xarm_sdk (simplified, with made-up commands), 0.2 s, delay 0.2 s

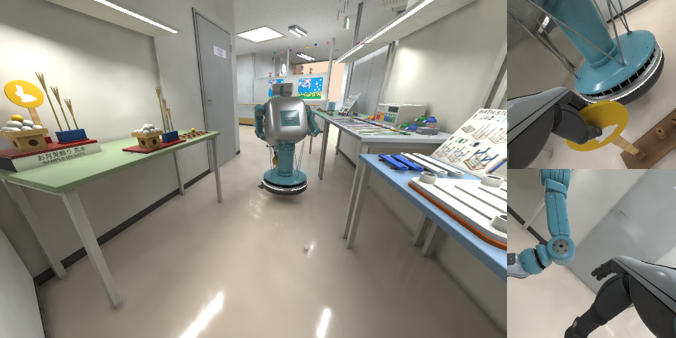R 538 -108 520, 18 35 -92, 42 82 39, 96, tips 15 -12 123, 21 105 124, 4 107 125. L 372 -13 323, -6 2 -100, 90 43 -4, 4, tips 15 -38 124, 22 -56 125, 5 -56 125. Base. Camera -1721 593 1036, 92 -14 -37, -15 -99 -1
right.set_servo_cartesian([537.9, -107.6, 520.2, 156.9, 0.0, 153.1])
right.set_gripper_position(850)
right.move_thumb(15.3, -12.5, 122.9)
right.move_index(21.1, 104.9, 124.5)
right.move_middle(3.6, 106.6, 124.9)
left.set_servo_cartesian([371.9, -12.5, 322.7, -177.6, -2.6, 115.3])
left.set_gripper_position(31)
left.move_thumb(14.9, -37.8, 124.4)
left.move_index(21.6, -56.1, 124.9)
left.move_middle(4.8, -56.5, 125.4)
base.move(0.0, 0.0, 0.0)

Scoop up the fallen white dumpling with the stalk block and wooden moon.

right.set_servo_cartesian([538.1, -107.7, 520.0, 156.9, 0.0, 153.1])
right.move_thumb(15.3, -12.1, 123.4)
right.move_index(21.0, 105.6, 124.2)
left.set_servo_cartesian([371.8, -12.8, 315.1, -177.7, -2.7, 115.3])
left.set_gripper_position(0)
left.move_thumb(16.1, -58.7, 116.3)
left.move_index(20.3, -43.6, 119.2)
left.move_middle(5.0, -48.1, 121.8)
